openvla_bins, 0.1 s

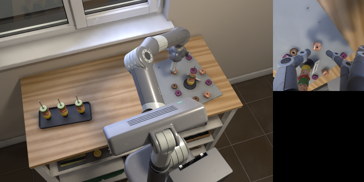R 237 -161 1694, 4 46 89, 34 -84 43, 50, tips 0 -38 176, 30 124 158, 0 35 178, -30 119 162. Base. Camera 2266, 0 -54 -84

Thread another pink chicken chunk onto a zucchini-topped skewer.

128 132 134 128 128 128 84 128 128 128 128 128 128 128 128 128 128 128 128 128 128 128
